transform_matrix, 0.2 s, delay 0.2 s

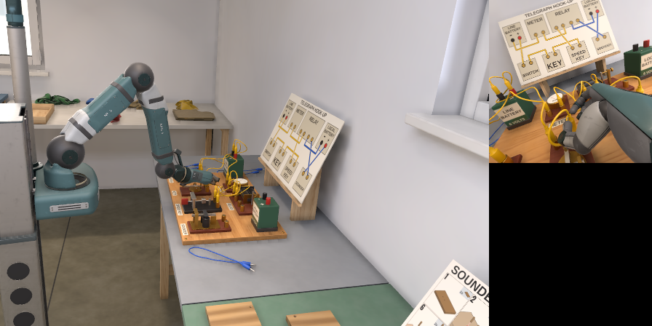R 603 144 80, 52 68 -51, 79 -61 -1, 8, tips 17 30 107, 18 64 108, 6 43 74. Base. Camera 38 -1443 755, 39 86 -33, 92 -39 7
matrix: 0.317 0.790 0.525 0.603 0.399 -0.613 0.682 0.144 0.860 -0.007 -0.510 0.080; gripper: 0.008; thumb: 0.017 0.030 0.107; index: 0.018 0.064 0.108; middle: 0.006 0.043 0.074
base: 0.000 0.000 0.000

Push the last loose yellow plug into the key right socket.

matrix: 0.321 0.792 0.519 0.602 0.420 -0.610 0.672 0.142 0.849 0.002 -0.529 0.089; gripper: 0.009; index: 0.017 0.064 0.108; middle: 0.006 0.044 0.074
